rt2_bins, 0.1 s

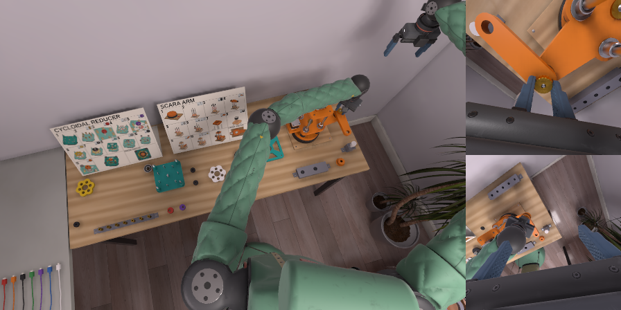R 944 -406 517, 0 0 -100, 5 -100 0, 110. L 885 -299 170, 0 -2 -100, 61 79 -2, 27. Base. Camera 170 178 1329, 35 3 -94, 8 -100 0

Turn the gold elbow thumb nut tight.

0 128 128 128 128 128 128 0 128 128 128 128 127 88 201 128 128 128
